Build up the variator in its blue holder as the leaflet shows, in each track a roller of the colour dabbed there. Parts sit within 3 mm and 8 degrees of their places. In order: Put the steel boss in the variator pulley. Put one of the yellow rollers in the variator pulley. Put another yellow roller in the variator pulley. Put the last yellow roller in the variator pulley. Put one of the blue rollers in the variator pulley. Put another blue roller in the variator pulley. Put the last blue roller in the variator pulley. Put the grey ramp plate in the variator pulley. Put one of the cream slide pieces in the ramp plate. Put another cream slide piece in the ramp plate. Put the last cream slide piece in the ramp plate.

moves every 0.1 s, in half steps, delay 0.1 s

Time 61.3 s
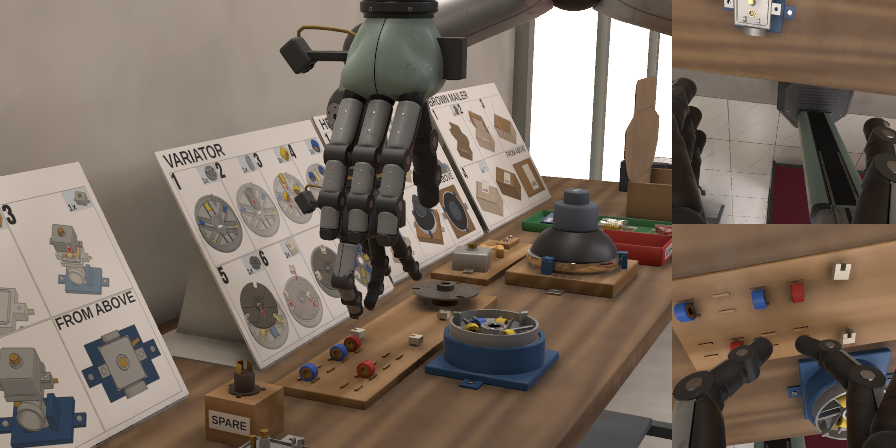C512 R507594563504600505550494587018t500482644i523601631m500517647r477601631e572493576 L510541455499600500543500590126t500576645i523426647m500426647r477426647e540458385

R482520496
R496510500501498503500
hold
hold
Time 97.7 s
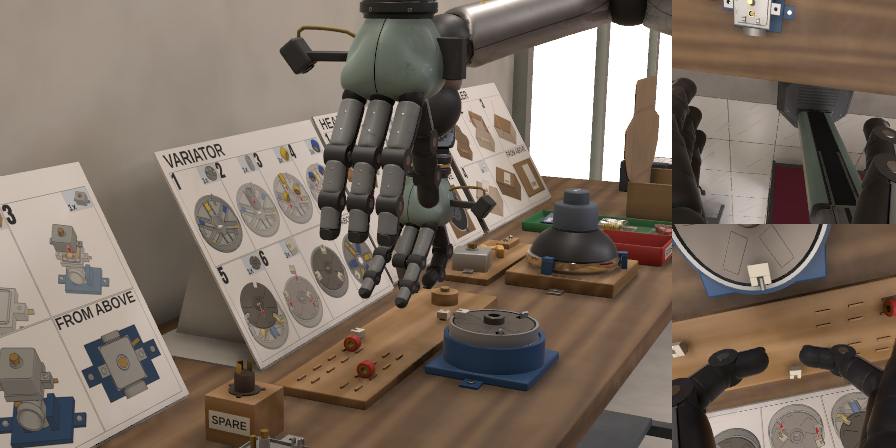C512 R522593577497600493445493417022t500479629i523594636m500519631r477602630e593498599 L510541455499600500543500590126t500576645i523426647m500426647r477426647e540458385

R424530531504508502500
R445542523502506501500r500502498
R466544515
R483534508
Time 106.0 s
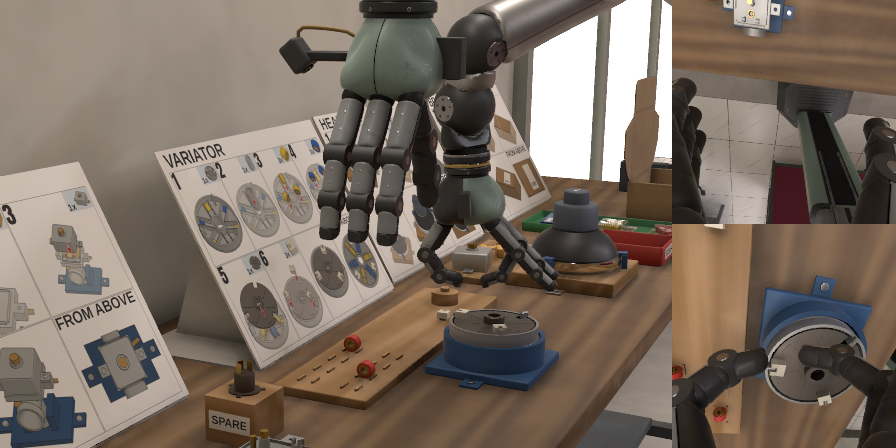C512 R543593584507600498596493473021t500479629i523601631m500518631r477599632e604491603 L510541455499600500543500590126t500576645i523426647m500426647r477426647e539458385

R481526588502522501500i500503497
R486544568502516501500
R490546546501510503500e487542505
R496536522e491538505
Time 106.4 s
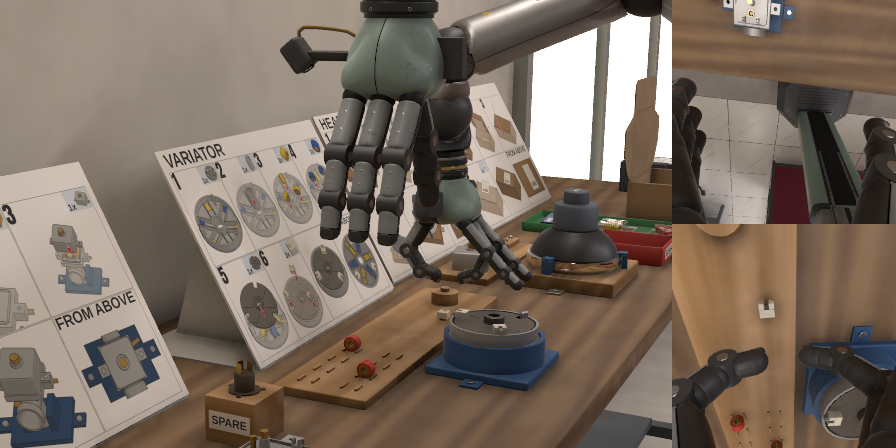C512 R539599601507600497591493459021t500479629i523601631m500518631r477599632e602496604 L511541455499600500543500590126t500576645i523426647m500426647r477426647e539458385

R500522509e493522501
R502506501502500501500e494510499
R503500499
hold
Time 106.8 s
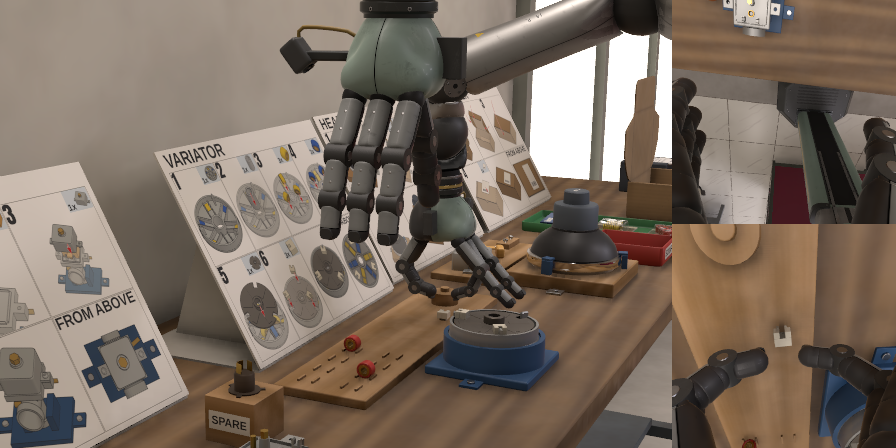C512 R538604604506600498590494458021t500479629i523600631m500518631r477599632e602501605 L511541455499600500543500590126t500576645i523426647m500426647r477426647e540458385

hold
R501498498
hold
R500496496
hold
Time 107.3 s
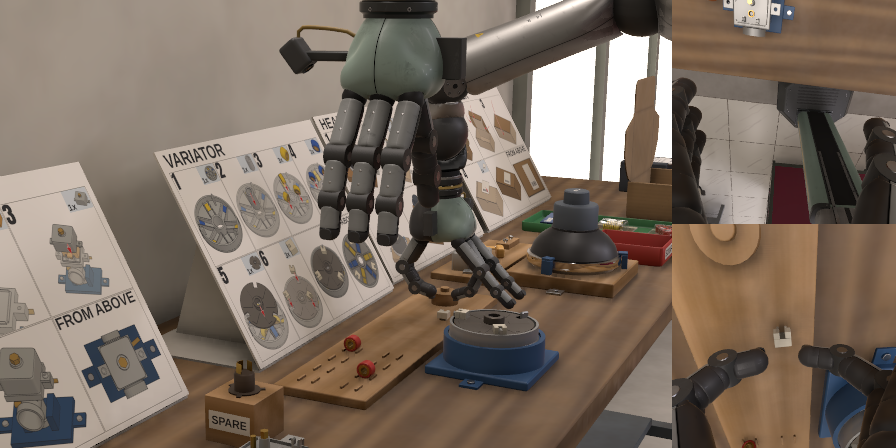C512 R538605604506600498590494458021t500479629i523600631m500518631r477599632e602501605 L510541455499600500543500590126t500576645i523426647m500426647r477426647e540458385

hold
hold
R503514499
R505530498
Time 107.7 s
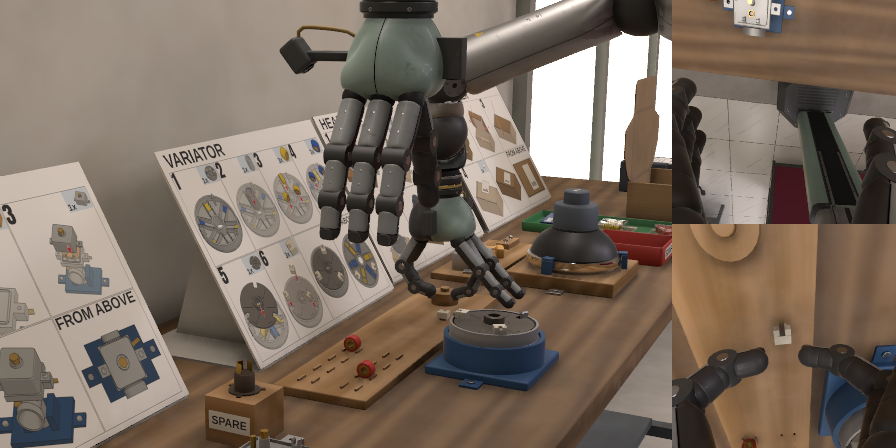C512 R538604604506600498590494458021t500479629i523600631m500518631r477599632e602501605 L510541455499600500543500590126t500576645i523426647m500426647r477426647e540458385

R505534498
R503526499
R501514498
hold
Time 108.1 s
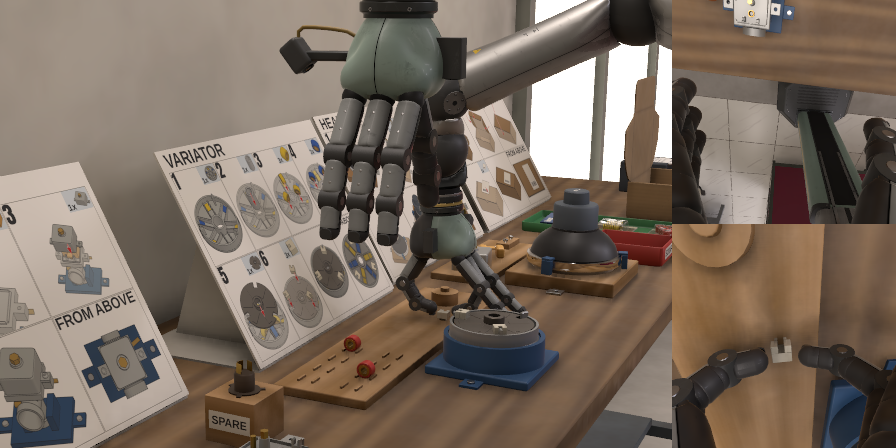C512 R539611604506600498590494458021t500479629i523600631m500518631r477599632e601504605 L510541455499600500543500590126t500576645i523426647m500426647r477426647e540458385

hold
Rt500502500i500502498m500498499r500503497
Rt500505500m500494499
hold
Rt500504500m500495500
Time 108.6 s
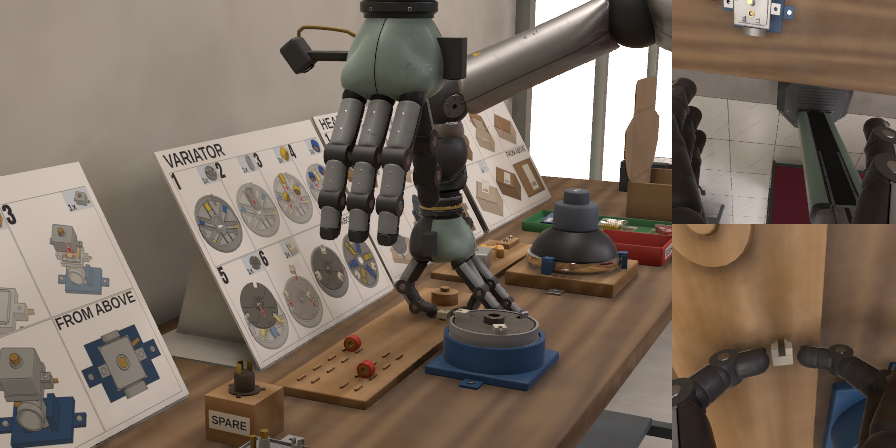C512 R538612604506600498590494458018t500481629i523600632m500516631r477599633e600505605 L511541455499600500543500590126t500576645i523426647m500426647r477426647e540458385

Rt500503500m500495500
Rt500500499m500498499
Rt500501498i500499500m500496497r500501500
Ri500496503r500497502
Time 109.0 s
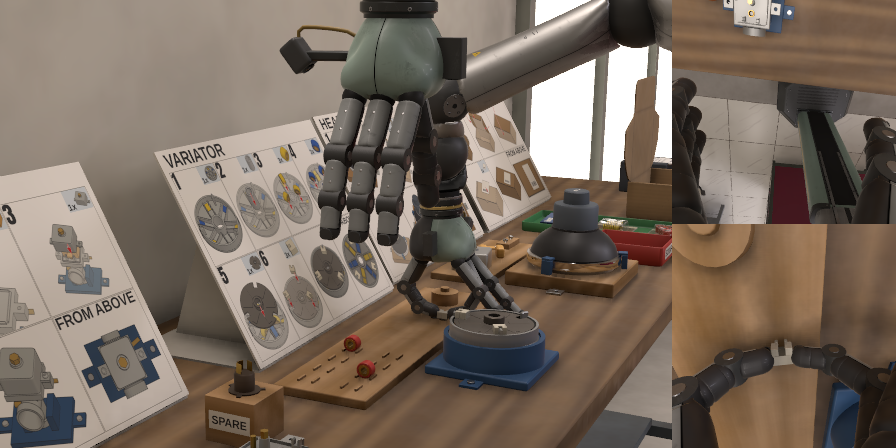C512 R538612604506600498590494458012t500483629i523599633m500512630r477599633e600505605 L511541455499600500543500590126t500576645i523426647m500426647r477426647e540458385

R503496499t500503499i500495504m500495498r500495504
R503480499i500497502r500494505
R504458497i500499501r500493505
R508436488500504500500t500503499m500495498r500497502
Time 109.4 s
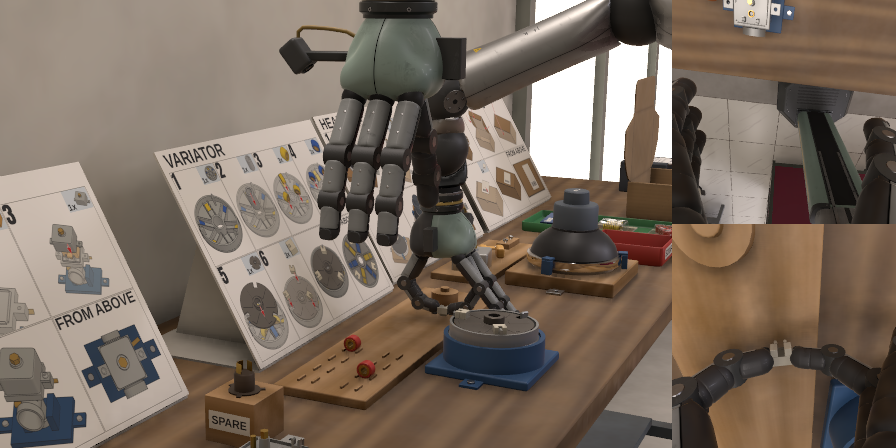C512 R539609604506600498590494458011t500483628i523591639m500512630r477594637e601504605 L510541455499600500543500590126t500576645i523426647m500426647r477426647e540458385

R516420474500512500500i500501499r500499501
R527428455500524500500r500498501
R538448438500534500500
R541472431500536500500i500498501r500498501
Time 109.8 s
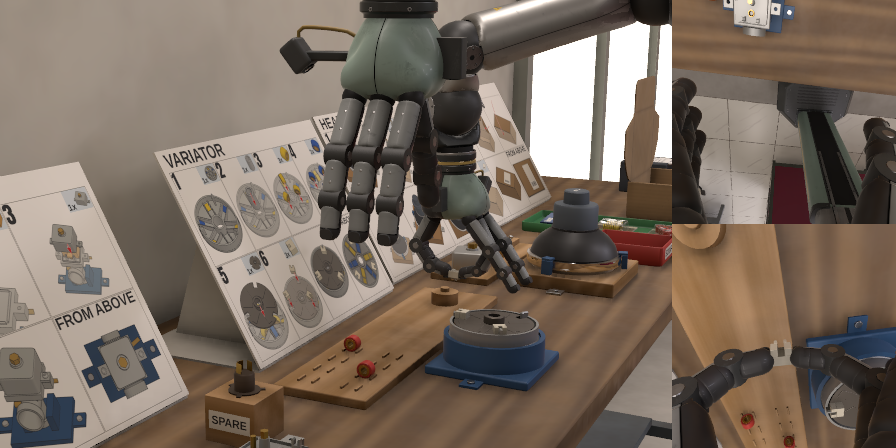C512 R544593595505600497582495443011t500483628i523591639m500512630r477589640e609497607 L511541455499600500543500590126t500576645i523426647m500426647r477426647e540458385

R540488433498536499500i500496502r500497501e521496507
R540496433499538497500e513488501
R544502430499538497500i500496502r500496502e510494502
R542510433498532499500i500495502r500496502e507504503
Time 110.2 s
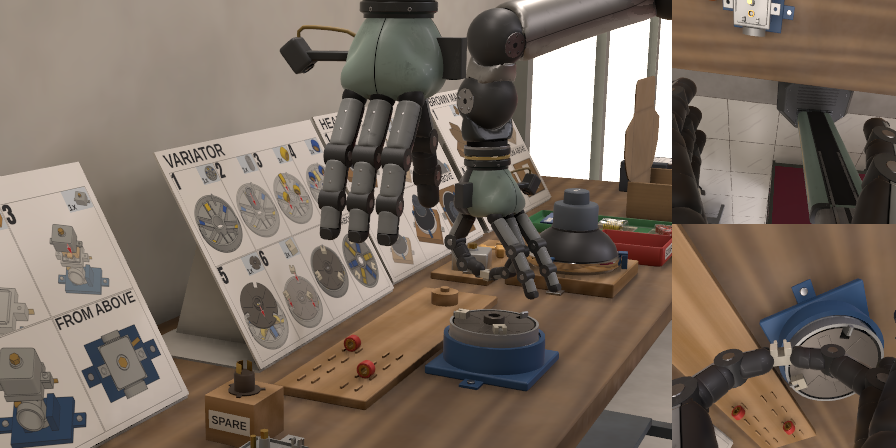C512 R552592580504600496563494422011t500483628i523586641m500512630r477585641e614495608 L510541455499600500543500590126t500576645i523426647m500426647r477426647e539458385

R537514440498528499500
R527518455500518500500
R517516473500508500500
R509510486
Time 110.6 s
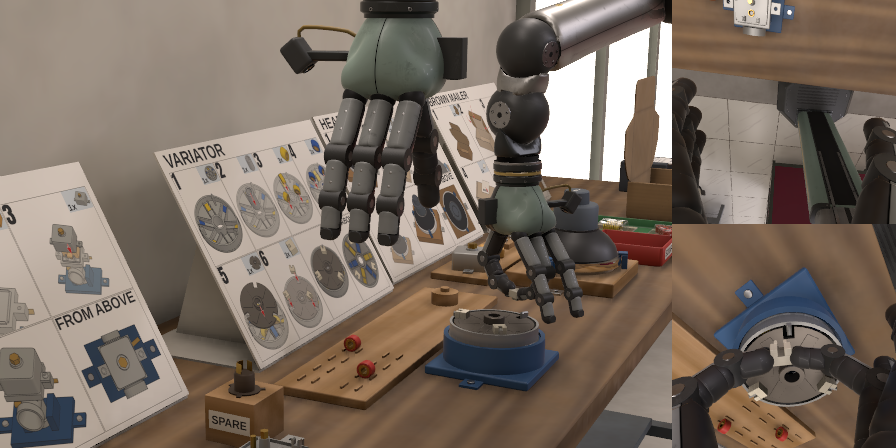C512 R558596570504600496551495414011t500483628i523582643m500512630r477582643e614497609 L511541455499600500543500590126t500576645i523426647m500426647r477426647e539458385

hold
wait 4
R502500501
hold
hold
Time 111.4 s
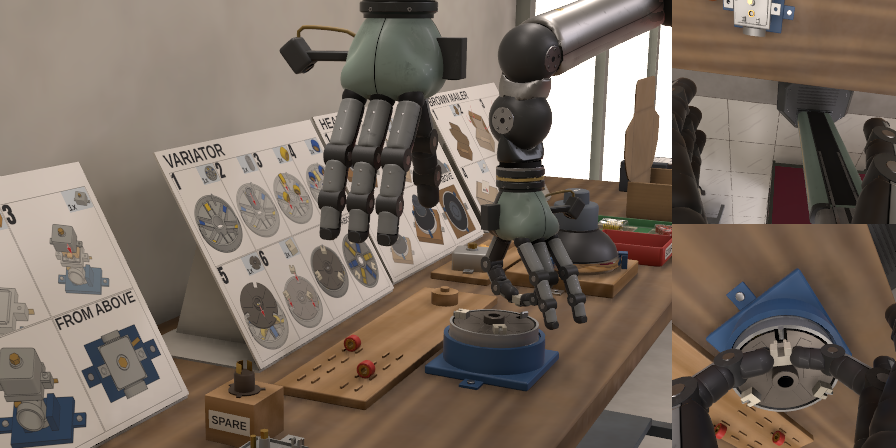C512 R558596570504600496551494414011t500483628i523582643m500512630r477582643e614498609 L510541455499600500543500590126t500576645i523426647m500426647r477426647e539458385

hold
R503506499500502500500
R502512496
R504514497
R503512499502500501500
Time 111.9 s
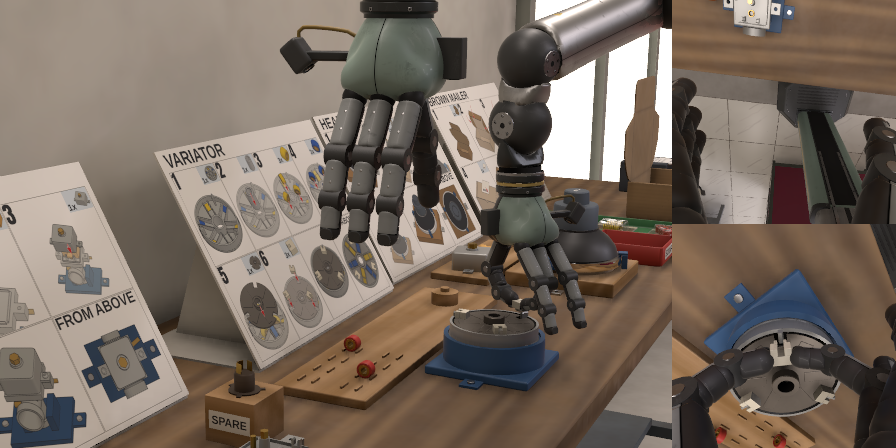C512 R558598569504600495551494414011t500483628i523582643m500512630r477582643e613498609 L511541455499600500543500590126t500576645i523426647m500426647r477426647e539458385

R503508499
R503506499
hold
hold
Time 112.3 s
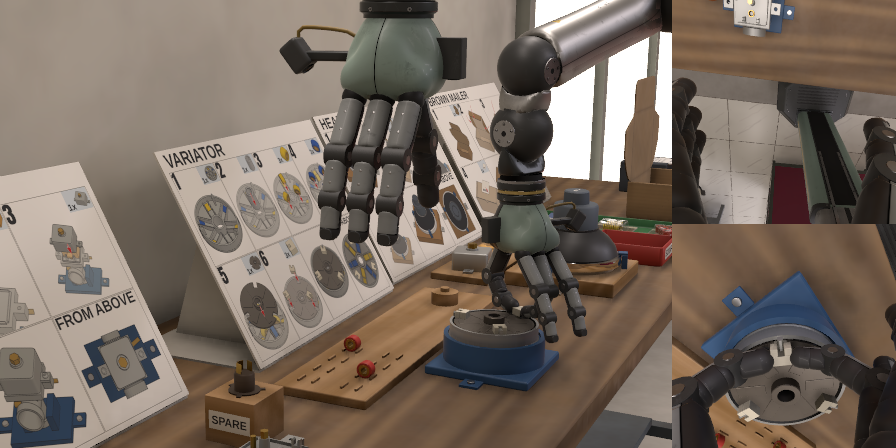C512 R559600569503600496551495414011t500483628i523582643m500512630r477582643e613500609 L511541455499600500543500590126t500576645i523426647m500426647r477426647e539458385

hold
Rt500502500m500497499
Rt500500499m500499500
Rt500499500m500501500
hold
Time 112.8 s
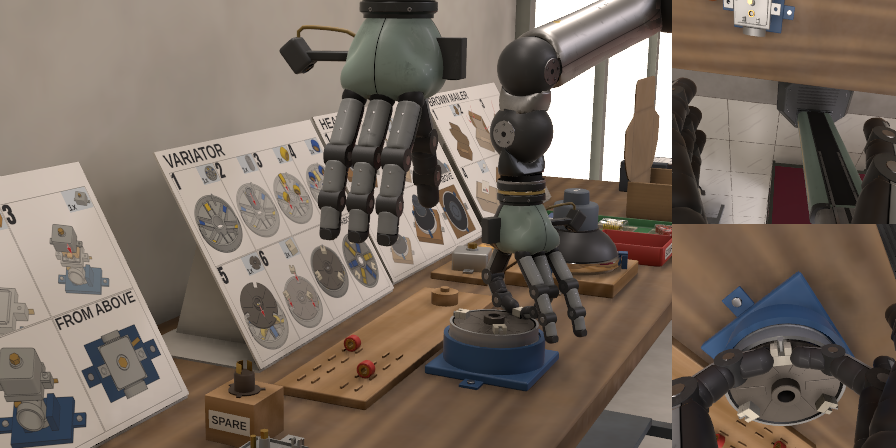C512 R559600569503600496551495414012t500483629i523582643m500512631r477582643e613500609 L510541455499600500543500590126t500576645i523426647m500426647r477426647e539458385

Rt500499500m500501499
Rt500498500m500501500
Rt500495500m500504500
Rt500496500
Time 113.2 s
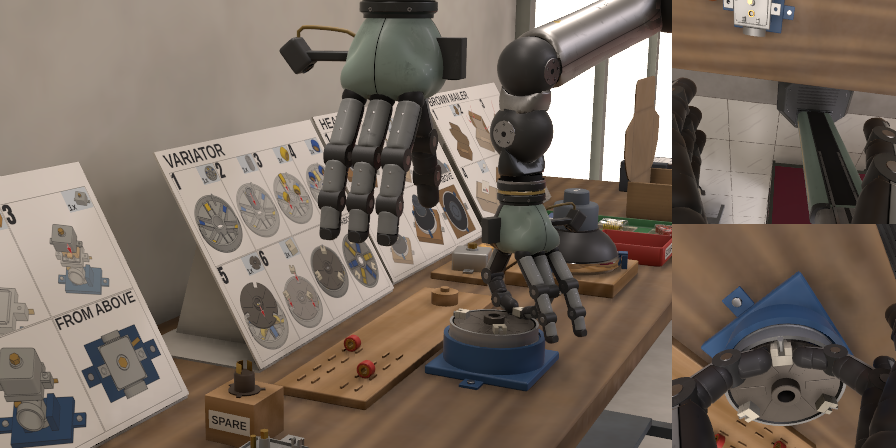C512 R559600569503600496551495414014t500482629i523582643m500514631r477582643e613500609 L510541455499600500543500590126t500576645i523426647m500426647r477426647e539458385

Rt500498500i500508495m500504500r500508495
Rt500501500i500511493r500512492
R501492498i500516490r500513492
R501478498r500509494
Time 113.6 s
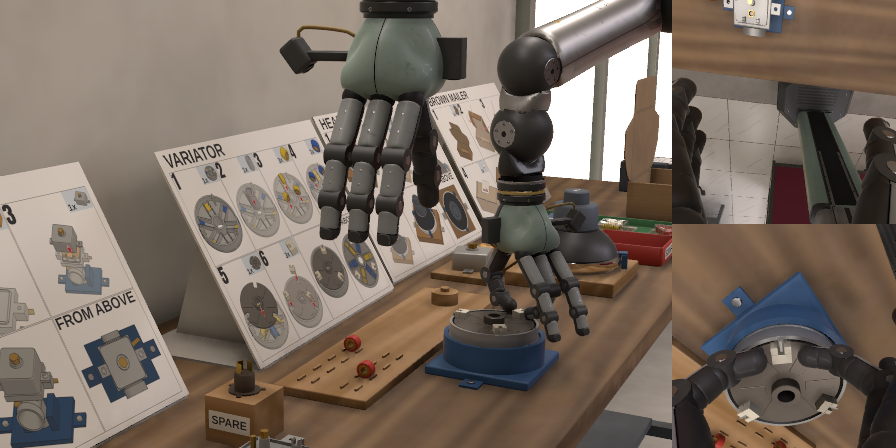C512 R559600569503600496551495414021t500479628i523590638m500518631r477591638e613500609 L510541455499600500543500590126t500576645i523426647m500426647r477426647e539458385

R503456499i500508494r500507495
R504438500i500505496r500506495
R503424499r500505496e515452492
R501416498e516436485
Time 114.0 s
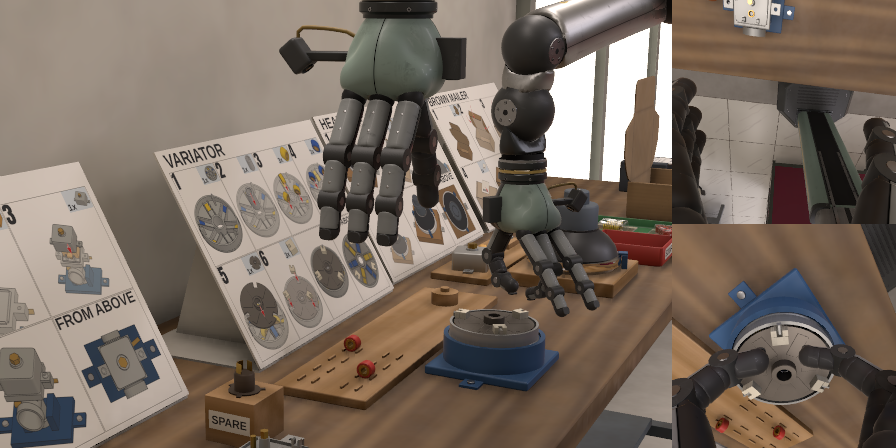C512 R559592569503600496551495414021t500480628i523600631m500518631r477599632e615496609 L510541455499600500543500590126t500576645i523426647m500426647r477426647e539458385

R501416498e516436481
R503424499e516440479
R503442499e513458486
R503460499e504476491
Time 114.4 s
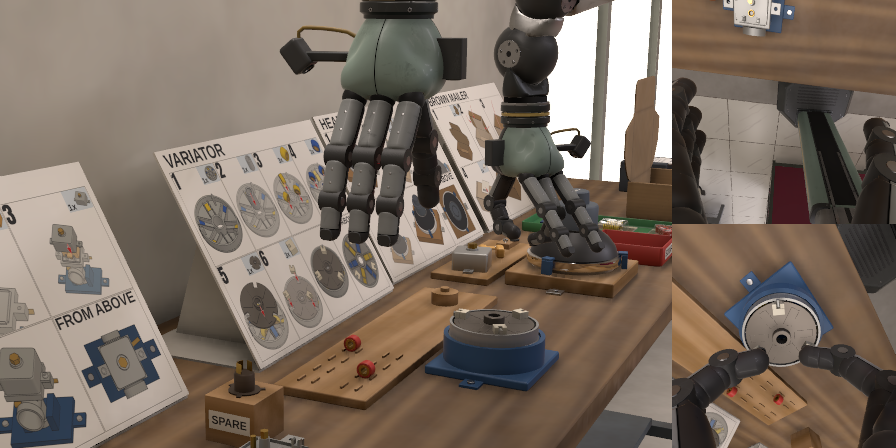C512 R559575569503600496551495414021t500480628i523603629m500519631r477602629e619483606 L511541455499600500543500590126t500576645i523426647m500426647r477426647e540458385

R503480499
R500492500
hold
hold
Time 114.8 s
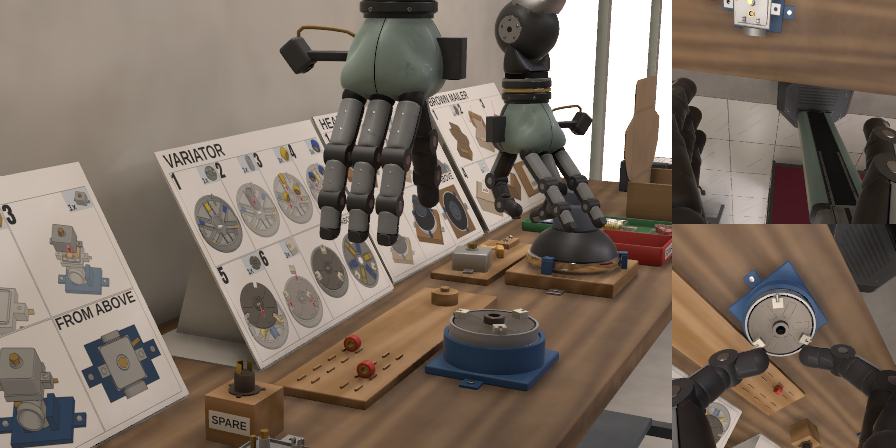C512 R559569569503600496550495414021t500480628i523603629m500519631r477602629e621480604 L510541455499600500543500590126t500576645i523426647m500426647r477426647e539458385

hold
hold
R503498499
hold
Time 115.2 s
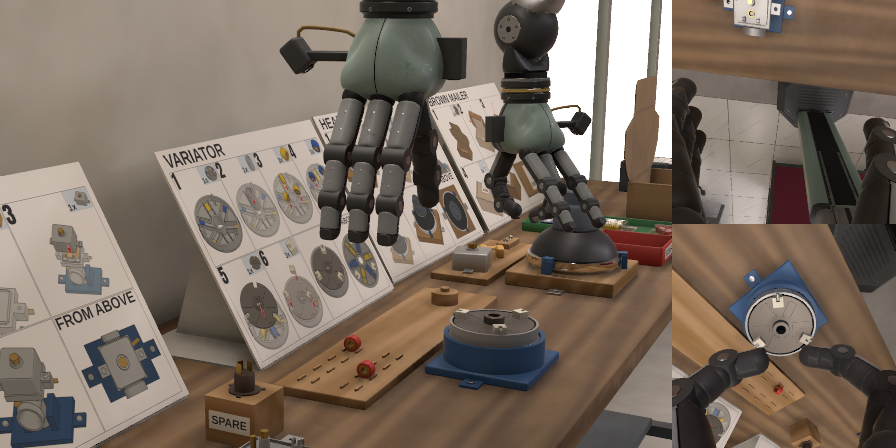C512 R559569569503600496550495414021t500480628i523603629m500519631r477602629e620480604 L511541455499600500543500590126t500576645i523426647m500426647r477426647e539458385

hold
hold
hold
hold
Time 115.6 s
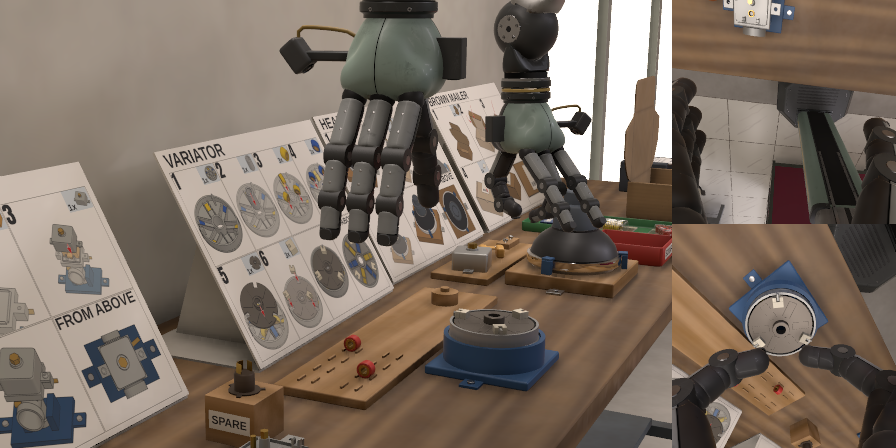C512 R559569569503600496550495414021t500480628i523603629m500519631r477602629e620480604 L510541455499600500543500590126t500576645i523426647m500426647r477426647e539458385

done
